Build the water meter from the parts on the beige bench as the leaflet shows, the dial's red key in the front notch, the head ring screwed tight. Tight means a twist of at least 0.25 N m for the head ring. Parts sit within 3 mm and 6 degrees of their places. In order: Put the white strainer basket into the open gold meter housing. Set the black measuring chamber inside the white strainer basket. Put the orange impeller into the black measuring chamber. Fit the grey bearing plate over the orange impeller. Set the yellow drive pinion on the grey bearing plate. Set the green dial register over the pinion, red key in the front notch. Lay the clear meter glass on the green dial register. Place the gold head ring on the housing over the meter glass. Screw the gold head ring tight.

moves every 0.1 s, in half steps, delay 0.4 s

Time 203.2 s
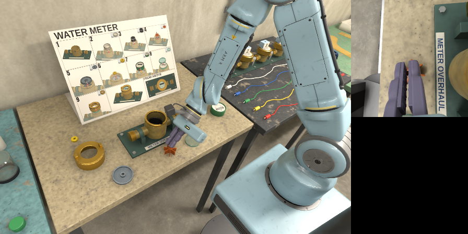C544 R512634357451571449428500569004e560519380

R487428519500520500500
R483442524500530500500
R475460534498534499500
R470476542499532502500
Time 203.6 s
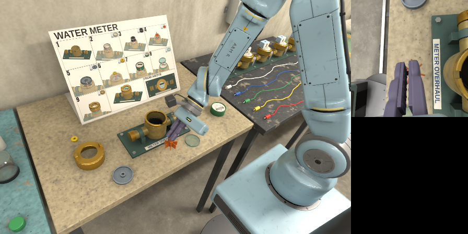C544 R511622358450571450429500571004e570510370

R462492552500526500500
R460506552500516500500
R464516547500508500500
R474518537
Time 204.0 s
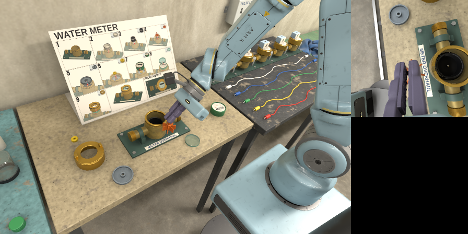C544 R507611364441571462446500584004e576505364

R486512521
hold
hold
hold
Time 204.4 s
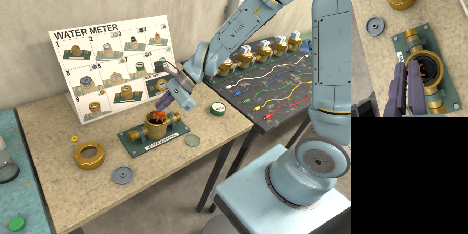C544 R499612375437571468455501589004e571509369

hold
R500516500
R497532501
R497542501
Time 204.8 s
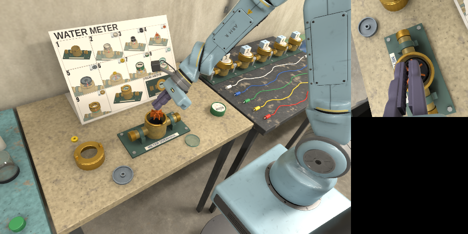C544 R498613376437571468455500589004e570509370

R500540500
R502534501
R500526500
R501522498
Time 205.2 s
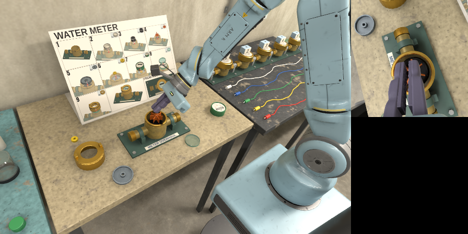C544 R498619376437571468455501589004e567512373

R501520498
R500514500
R500510500
hold
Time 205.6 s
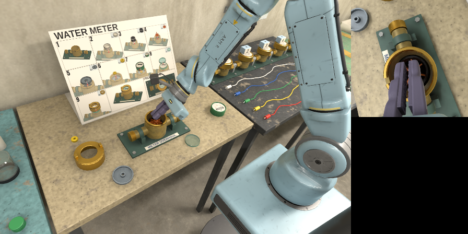C544 R498625376437571468455500589004e563516376

hold
hold
R499500502500502500510
R500500500500502500507
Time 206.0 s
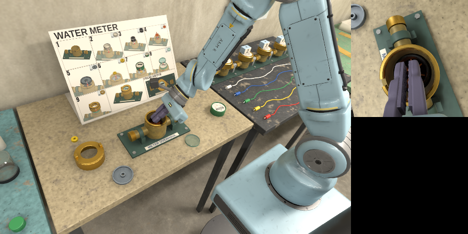C544 R498627376437571468455500589004e561517377

hold
hold
hold
hold
hold
